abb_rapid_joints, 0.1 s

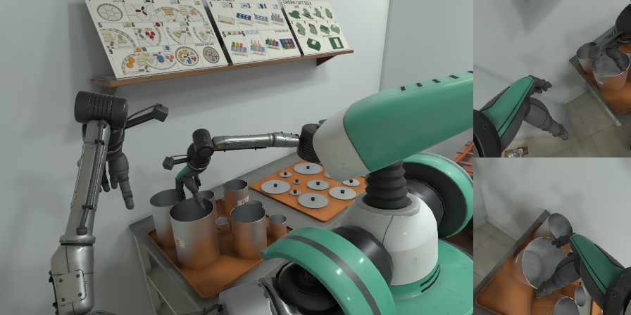R joints 111 0 -88 67 -106 84 -116, 562 122 228, -11 0 -99, 99 6 -11, 96, tips 15 -12 123, 23 106 124, 6 106 125, -10 40 66, -21 39 60. L joints 98 69 -40 106 82 -108 30, 445 342 394, 0 0 -100, -100 0 0, 96, tips 15 12 123, 21 -106 124, 4 -106 125, -13 -107 122, -28 -104 102. Torso joints 238. Base. Camera -121 466 664, 73 -58 -37, -64 -76 -7
T_ROB_R: MoveAbsJ [111.1,-0.4,-87.7,66.5,-106.0,83.7,-115.6], vmax, fine, tool0;
T_ROB_R: g_MoveTo 96.0;
T_ROB_R: Set_thumb [15.0,-12.3,123.0];
T_ROB_R: Set_index [23.2,105.6,124.3];
T_ROB_R: Set_middle [5.9,106.3,125.3];
T_ROB_R: Set_ring [-10.2,39.9,66.3];
T_ROB_R: Set_little [-21.1,38.8,60.2];
T_ROB_L: MoveAbsJ [98.5,69.2,-40.5,105.6,82.1,-107.6,29.9], vmax, fine, tool0;
T_ROB_L: g_MoveTo 96.0;
T_ROB_L: Set_thumb [15.0,12.0,123.1];
T_ROB_L: Set_index [21.1,-105.7,124.2];
T_ROB_L: Set_middle [4.0,-106.2,125.3];
T_ROB_L: Set_ring [-12.5,-106.9,121.5];
T_ROB_L: Set_little [-28.1,-104.4,102.2];
Set_torso [238.3];
Set_base [0.0,0.0,0.0];

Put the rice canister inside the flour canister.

T_ROB_R: MoveAbsJ [110.6,-0.5,-87.9,66.7,-106.3,83.1,-115.1], vmax, fine, tool0;
T_ROB_R: Set_thumb [14.9,-12.0,123.1];
T_ROB_R: Set_index [23.3,105.6,124.3];
T_ROB_R: Set_ring [-10.3,39.9,66.2];
T_ROB_R: Set_little [-20.7,38.8,60.0];
T_ROB_L: MoveAbsJ [98.4,69.3,-40.4,105.6,82.1,-107.6,29.8], vmax, fine, tool0;
